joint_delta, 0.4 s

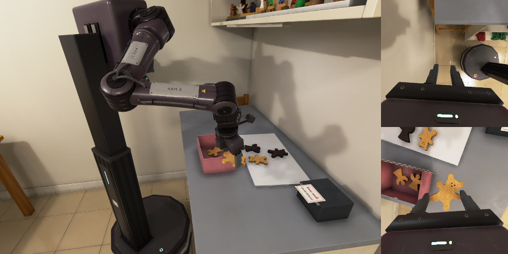R joints -58 13 65 109 -75 -21 60, 95 -520 161, 26 1 -96, -44 -89 -13, 77. L joints 4 62 -15 101 -71 -18 49, 427 336 185, 19 -23 -96, -76 -65 0, 30. Torso joints 915. Base. Camera -454 -804 607, 67 58 -46, 63 -77 -6

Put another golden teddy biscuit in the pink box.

R518401392620557392434498 L500499499499500500499500 B500500500
